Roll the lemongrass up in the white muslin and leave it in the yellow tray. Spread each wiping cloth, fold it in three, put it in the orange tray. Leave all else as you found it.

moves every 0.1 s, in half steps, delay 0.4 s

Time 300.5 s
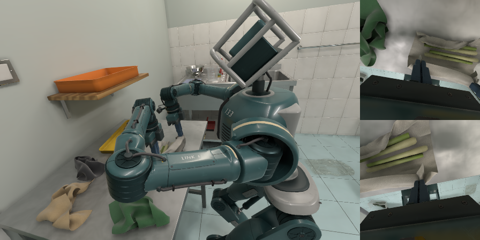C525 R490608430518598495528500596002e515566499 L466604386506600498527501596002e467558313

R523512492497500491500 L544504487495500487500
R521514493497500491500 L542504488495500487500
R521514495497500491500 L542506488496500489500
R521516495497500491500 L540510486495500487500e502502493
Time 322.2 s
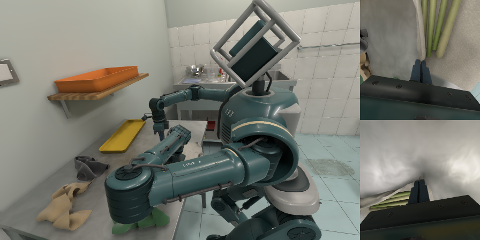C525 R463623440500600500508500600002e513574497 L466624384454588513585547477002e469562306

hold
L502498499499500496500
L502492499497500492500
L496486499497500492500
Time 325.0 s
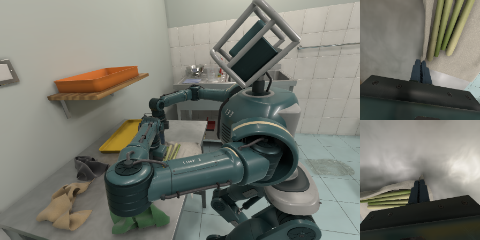C525 R463623440500600500508500600002e513574497 L456621385484599505595517473002e469560308

R492500503500504500500 L492502503499500498500
R492500503 L491500503499500498500
R492500503500504500500 L488500502499500496500
R492500503 L488502502
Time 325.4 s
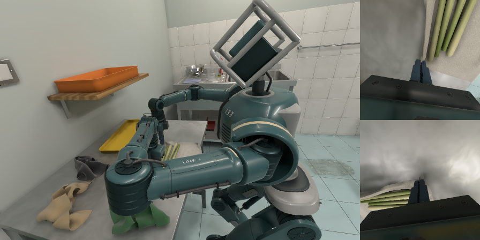C525 R462623441500600500509500600002e512574496 L455621386485599504595516473002e468560308

R491500503500504500500 L487502505499500496500
R491500503 L487502505
R490500501500504500500 L486502503499500496500
R492500501 L488502502
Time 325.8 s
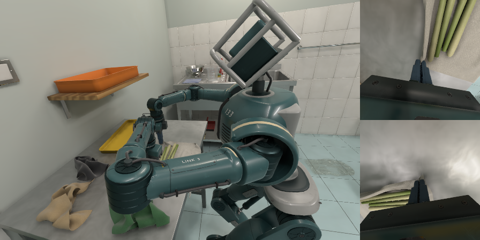C525 R460623441500600500512500599002e512574496 L452621386487599504595513473002e468561310

R492500503500504500500 L487502505499498496500
R491500503500504500500 L487502505
R490500501500504500500 L486502503499500498500
R490500501501504502500 L486500503499500498500
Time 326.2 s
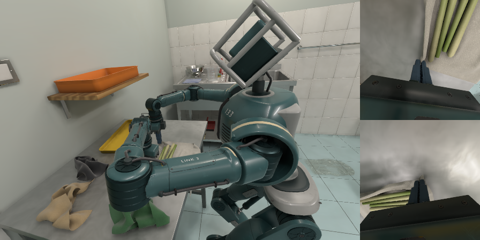C525 R458623441500600500514500599002e511574495 L449622387490599503596511473002e467561311

R491498503 L486500503499500496500
R491500503500504500500 L487500505
R491500503 L489502504499500498500e499494509
R492500503500504500500 L486500503499500498500
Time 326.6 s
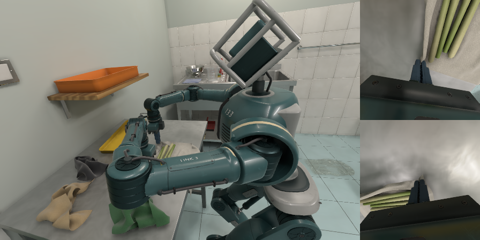C525 R456623442500600500517500598002e510574494 L447622388492600502596508473002e467562313

R492498501 L486500503501500497500
R490500501500502500500 L486500503501500496500
R490500501500504500500 L486502503499500496500
R491500503 L487500505
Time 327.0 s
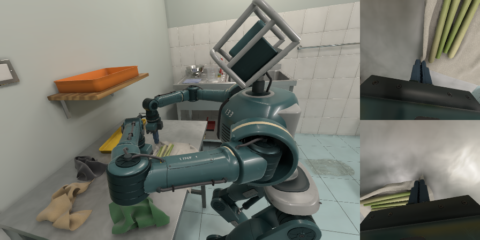C525 R454623443500600500520500598002e510574493 L444622388494600501596506473002e466561315

R491500503500504500500 L487500505499500498500
R491500503500504500500 L486500503499500498500
R491500503500504500500 L486500503499500498500
R492500501 L489500504499500498500
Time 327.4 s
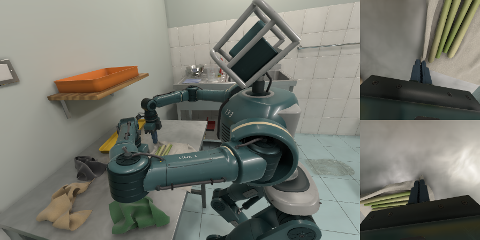C525 R452623443500600500522500598002e509574492 L441622389496600501596504473002e466562317

R492500501500502500500 L489500504499500498500
R492500501500502500500 L491502503499500498500
R494500502500502500500 L492502501499500498500
R494500502500502500500 L492500501499500498500
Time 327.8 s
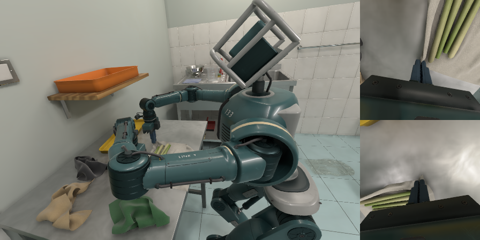C525 R450623443500600500525500597002e508574491 L438622390498600501596502473002e465562319

R494500502500504500500 L492500503
R496500501 L494500502499500498500
R498500501 L494500502
R498500501
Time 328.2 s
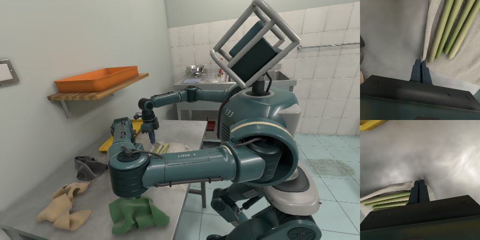C525 R449623444500600500526500597002e508574491 L436622390499600500596501473002e465563320

hold
hold
hold
hold
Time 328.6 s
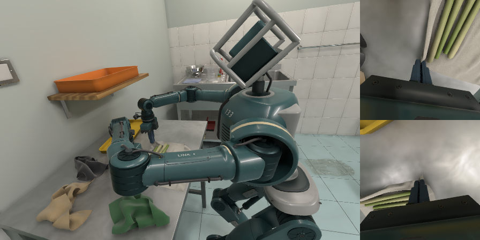C525 R448623444500600500527500596002e507574490 L435622391500600500596500473002e465563321

hold
hold
hold
hold
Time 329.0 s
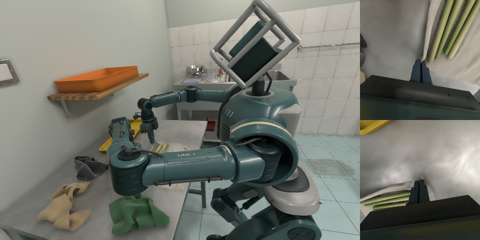C525 R448623444500600500527500596002e507574490 L435622391500600500596500473002e465563321

hold
hold
hold
hold
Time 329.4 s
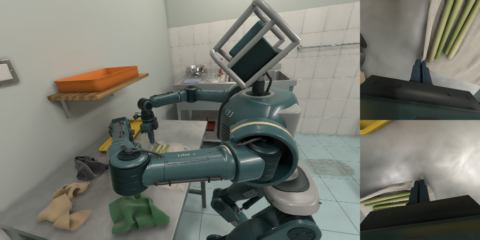C525 R448623444500600500527500596002e507574490 L435622391500600500596500473002e465563321

hold
R502498499 L502498499
R504496499 L504496499
R506496498 L503494497
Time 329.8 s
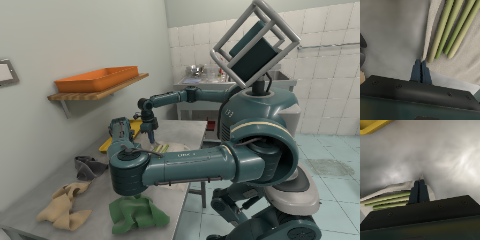C525 R448623444500600500527500596002e507574490 L435622391500600500596500473002e465563321

R506496498 L504494499
R506494500 L506494498
R506494500 L508494497
R508494497 L508494497
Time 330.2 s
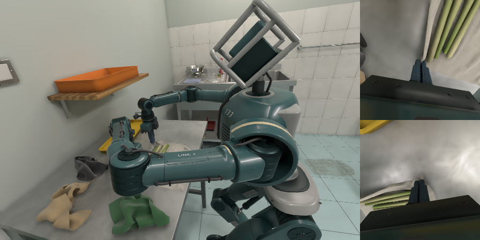C525 R449623444500600500527500596002e508573491 L435622390500600500596500473002e465563321

R509494497 L508494497
R511494496e504488507 L509494497
R511494496e504490507 L511494496
R511494496 L511494496
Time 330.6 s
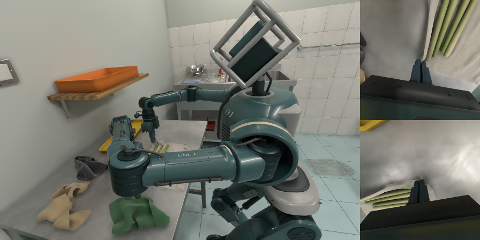C525 R450621443500600500527500596002e508573491 L437620390500600500596500473002e465562320

R514494497 L511496496
R514494497 L513496495
R513496495 L513496495
R513496495 L514496497
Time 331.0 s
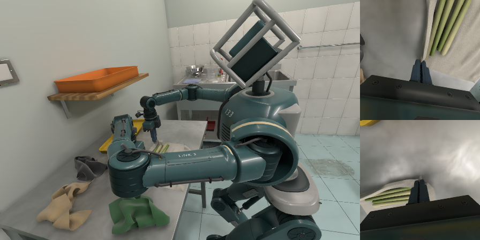C525 R453620443500600500527500596002e509572492 L439619389500600500596500473002e465562318

R513498495 L514498497
R513498495 L513498495
R513500495 L513500495
R513500495 L514500497
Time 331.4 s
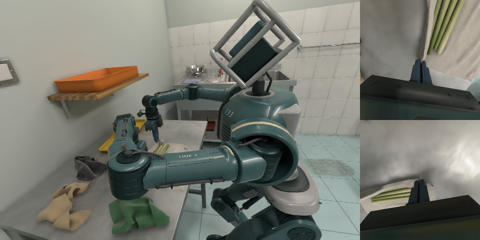C525 R456619442500600500527500596002e510571494 L442618388500600500596500473002e466561317

R513500495 L514500497e502490495
R515498495 L513498495e502490495
R516498497 L513498495
R514500497 L513500495
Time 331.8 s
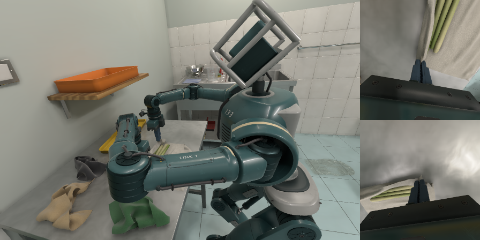C525 R458619441500600500527500596002e511571495 L445618388500600500596500473002e466561315

R513500495 L513500495
R513500495 L511500496
R513500495 L513500495
R514500497 L513500495
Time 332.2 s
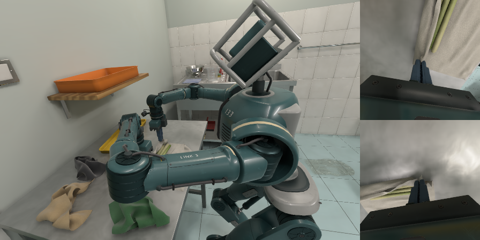C525 R461619440500600500527500596002e512571496 L448618387500600500596500473002e467560314

R514500497 L513498495
R515500495 L514500497
R515500495 L514500497
R513500495 L513502495
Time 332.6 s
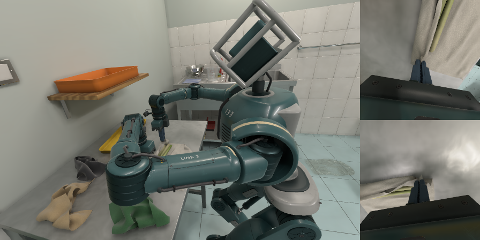C525 R464619439500600500527500596002e513572497 L450618386500600500596500473002e467560312

R511500496 L513502495
R511502496 L511502496
R512502498 L509500497
R510500499 L509500497
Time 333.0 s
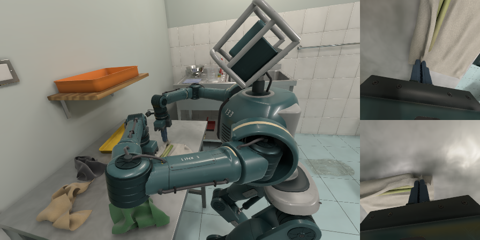C525 R467619438500600500527500596002e514572498 L453618385500600500596500473002e468560311

R508500497 L510500499
R508500497 L508500499
R508502497 L506500498
R506500498 L506500498
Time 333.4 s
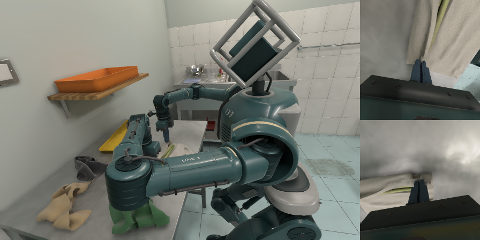C525 R470619438500600500527500596002e514572499 L456618384500600500596500473002e468560310

R504500499
R502500499 L502500499
hold
hold
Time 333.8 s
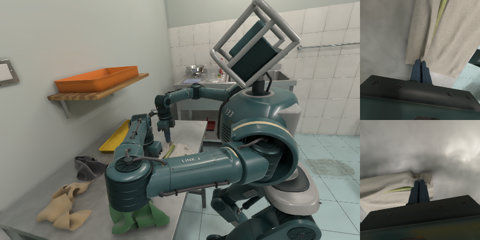C525 R471619437500600500527500596002e514572499 L457618384500600500596500473002e468560310

hold
hold
hold
hold
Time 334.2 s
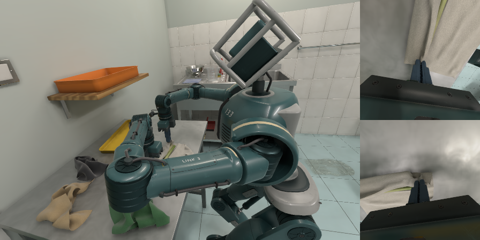C525 R471619437500600500527500596002e515572499 L457618384500600500596500473002e468560309

hold
hold
hold
hold
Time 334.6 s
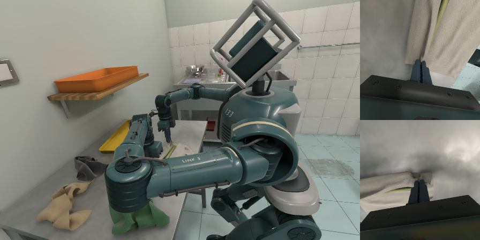C525 R471619437500600500527500596002e515572499 L457618384500600500596500473002e468560309

R502500499501500502500 L502500499501500502500
R504500499501500504500 L504500499502500506500
R506500498502500506500 L506500498503500508500
R506500498501500508500 L508502497503500508500
R508500497501500508500 L508502497503500508500
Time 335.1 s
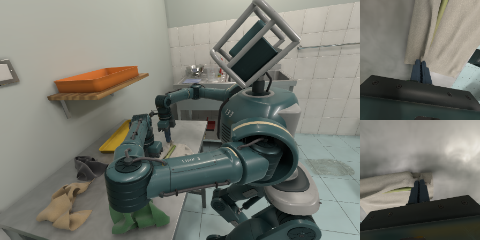C525 R471619437500600500527500596002e515572499 L457618384500600500596500473002e468560309

R508502497503500509500 L510500499503502508500
R509502497503500509500 L509500497503500509500
R510500499504500511500 L511500496504500511500
R510500499504500511500 L512500498502500512500
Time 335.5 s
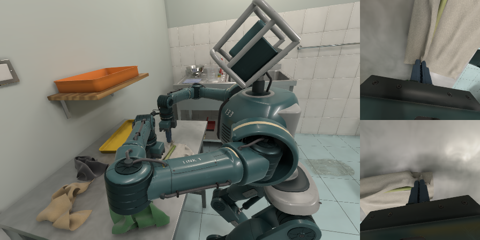C525 R473619437495600501527501596002e516572500 L459618384495600502596506473002e469560307

R509500497504500511500 L512500498502500512500
R509500497504500511500 L511502496504500511500
R509500497504500511500 L511502496504500511500e505492490
R509502497504500511500 L509500497504500511500
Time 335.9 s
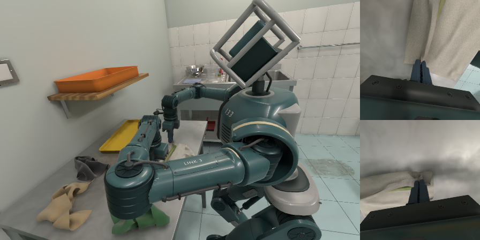C525 R475619436487599503527500596002e517572501 L461618383487599504595514473002e470559305

R508502497502500512500 L508500499504500511500
R508502497501500510500e503494501 L509502497501500510500
R508502497503500509500 L509502497501500510500
R508502499504500511500 L508502497504500511500
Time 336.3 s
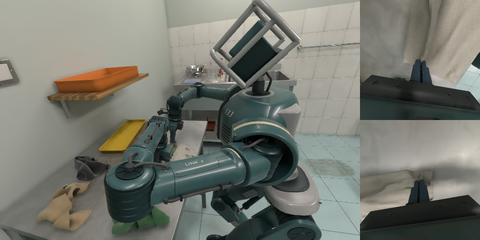C525 R477619436478597506527500596002e518572502 L463619382478597506594523474002e471558304

R508502499504500511500 L506502498504500511500
R508502497504500511500 L506502498504500511500
R508502497504500511500 L508502497504500511500
R508502497504500511500 L508502497502500512500
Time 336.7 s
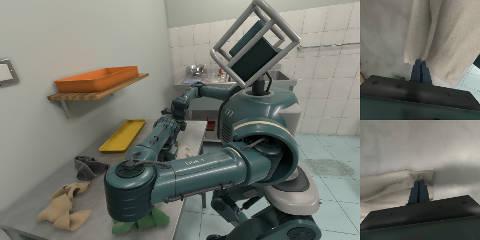C525 R478620435470595508527500596002e518571503 L465619382470595508592531474002e471558303

R506502498504500511500 L508502497502500512500
R506502498503500509500 L506502500504500511500
R506502498503500509500 L506502498503500509500
R506502498503500508500 L506502498503500508500
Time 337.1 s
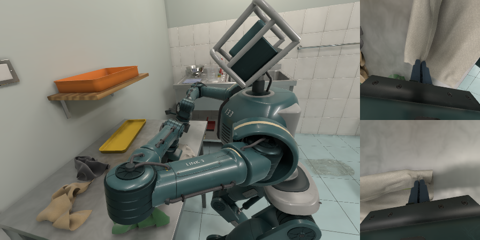C525 R480620435462592510526500596002e518572503 L467619381462592511589539475002e471558303

R506502498503500508500 L504500499503500508500
R504500499502502506500 L504500499502500506500
R502500499501500504500 L504500499499500504500
R500500500501500502500 L502502499
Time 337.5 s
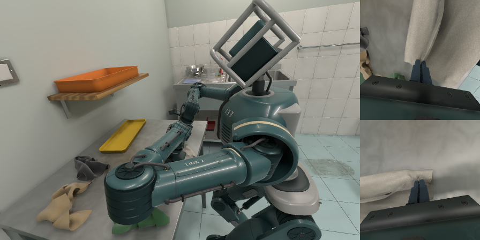C525 R481620434455589512526500596002e518572502 L468620381455589513585547476002e471559303

hold
hold
hold
hold
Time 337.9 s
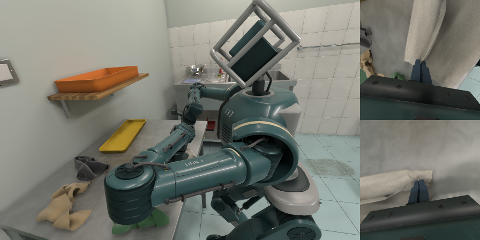C525 R482620434452587513526500596002e518572502 L469620381452587513583550476002e470559304

hold
R502502499
R503504501501500502500 L500502500
R504504501 L502506499
R504504499501500502500 L502506499
R504506499501500502500 L502506499502500499500
R504508499501500502500 L502508499
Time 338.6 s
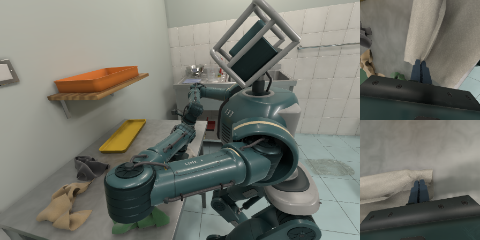C525 R482621434452587513527500596002e518573502 L469620381452587513583550476002e470559304

R504506501501500502500 L502508499
R504506501501500504500 L502506499
R504506499 L504506501
R506506498 L504506499
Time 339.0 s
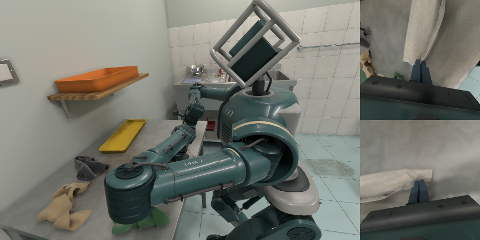C525 R483622434450586514527500596002e517573502 L469621381452587514583550477002e470560303

R506506498 L504506499
R506506498 L506506498499500498500
R506506498 L506506498
R506506498 L504504499
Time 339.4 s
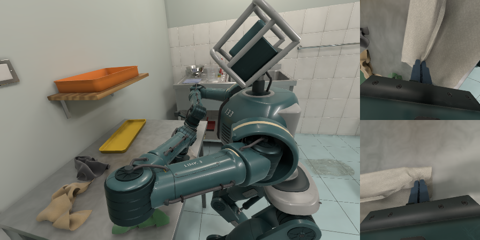C525 R484623434449585514527500596002e517574501 L470623381452587514583550477002e470561304

R504504499 L504502499
L504502499
R502502499
hold
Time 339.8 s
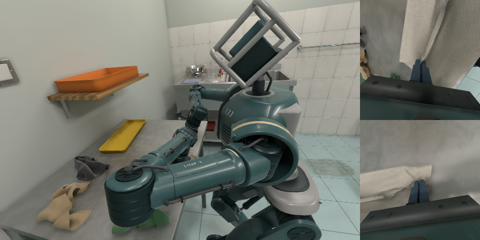C525 R485624434449585514527500596002e517575501 L471624380453587514584549476002e470562304

hold
hold
hold
R498500501500500500516 L500500500499500498513
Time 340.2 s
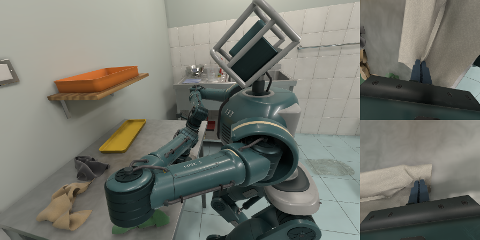C525 R486624433449585514527500596002e517575501 L471624380453587514584549476002e470562304

hold
L498500501500500500500
hold
hold
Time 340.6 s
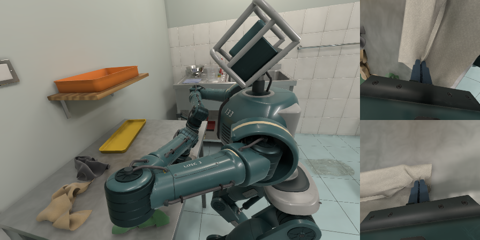C525 R486624433449585514527500596005e517575501 L471624380453587513584549476008e470562304

hold
hold
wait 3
R502500499499500496500 L502500499499500498500
R502500499498500494500 L502500499498500494500
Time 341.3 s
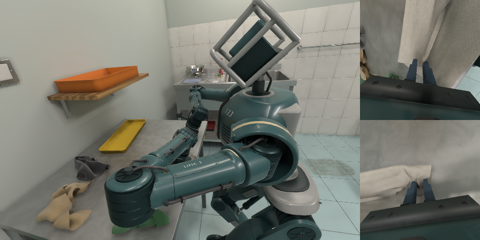C525 R486624433449585514527500596018e517575501 L471624380453587513584549476015e470562304

R502498499497500492500 L502498499497500491500
R502498499497500491500 L502498499498500488500
R502496499496500489500e503488503 L502498499498500488500
R502496499495502487500 L502498499495500487500
R502496499495500487500 L502498499495500487500
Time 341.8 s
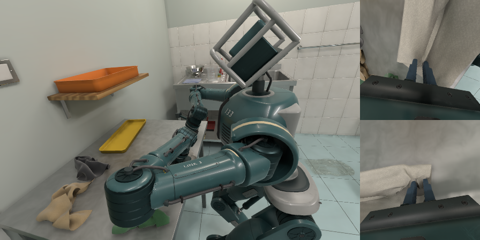C525 R486624433452587513527500596018e517575501 L472624380457589512586545476015e470562304

R502496499495500487500 L502496499495500485500e502488499
R502490499497500486500 L501490497495498485500
R502486499497500484500 L501484497495500485500
R500486500495500485500 L499480498495500485500
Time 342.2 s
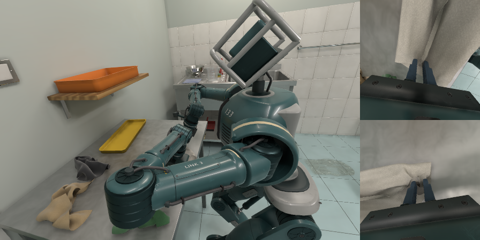C525 R486623433460591511527500596018e518573502 L472624380466593510590536475015e471561303

R499484503495500485500 L499480498497500484500
R499484503495500487500 L498480501497500484500
R499482503495500487500 L496480499495500485500
R497484503495500485500 L484484501495500487500
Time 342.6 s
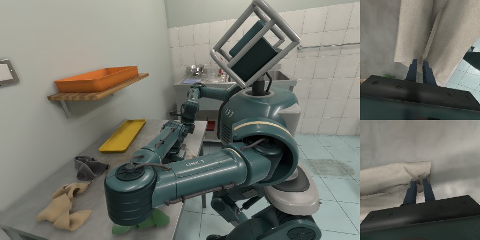C525 R487621433470595508527500596018e518572502 L472621379476597506593524474015e471558302

R494486506495500485500 L470492504496500489500
R486494513495500485500 L463498504497500491500
R479498520495500487500 L461498505497500492500
R478500522497500486500 L463496504497500492500
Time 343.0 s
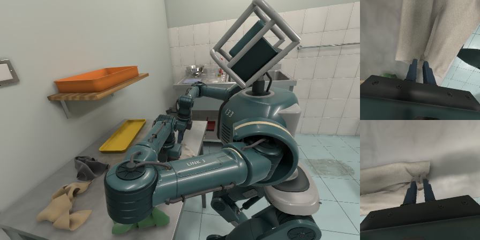C525 R486617434481598505527500596018e519570503 L471617380487599504595513473015e471557303

R478500522497500486500 L466498505497500492500
R479500520496500489500 L470498504499500492500
R484500516497500492500 L473498503500500494500
R487500511498500494500 L480498503499500496500e498492511
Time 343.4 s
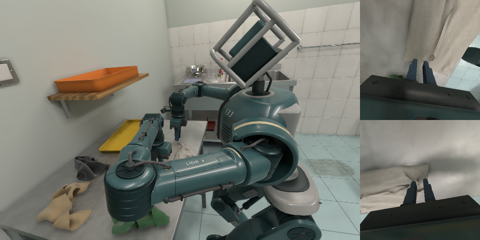C525 R483616437492600502527500596018e520571504 L463616380494600501596506473015e470558304

R490500508498500494500 L484498503e498492511
R494500506 L490498501499500498500
hold
hold
